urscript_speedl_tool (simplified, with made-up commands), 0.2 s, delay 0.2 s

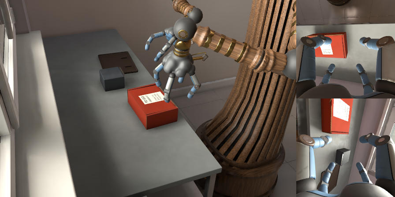R 53 689 1406, -66 59 -47, -75 -57 34, 119, tips 0 -70 179, 69 0 179, 0 69 179, -69 0 179. L 110 677 1080, -7 98 16, 89 14 -43, 119, tips 0 69 179, 70 0 179, 0 -70 179, -70 0 179. Base. Camera 1675, 0 56 83, 100 0 0

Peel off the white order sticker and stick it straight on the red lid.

halt
